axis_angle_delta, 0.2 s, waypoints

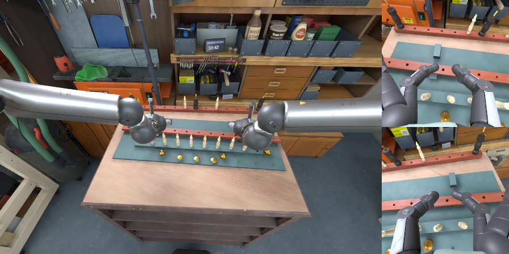R 622 -184 139, 79 -6 -61, -7 -100 0, 23, tips 0 -21 145, 23 103 129, 0 19 146, -23 103 129. L 630 165 135, 79 2 -61, 3 -100 0, 23, tips 0 21 145, 23 -103 129, 0 -19 146, -23 -102 129. Base. Head 3 48. Camera 135 4 648, 67 3 -74, 5 -100 0

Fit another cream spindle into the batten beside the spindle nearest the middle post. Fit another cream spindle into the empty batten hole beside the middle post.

right position: -5.2 -1.4 -0.4; rotation: 0.00 0.33 -0.95 1.8; gripper: 2.3; thumb: 0.0 0.0 0.0; index: 0.0 -0.1 0.1; middle: 0.0 0.0 0.0; ring: 0.0 0.0 0.0
left position: -4.9 2.0 -0.3; rotation: -0.01 0.27 0.96 2.0; gripper: 2.3; thumb: 0.0 0.0 0.0; index: 0.0 0.0 0.0; middle: 0.0 0.0 0.0; ring: 0.0 0.0 0.0
base: 0.0 0.0 0.0
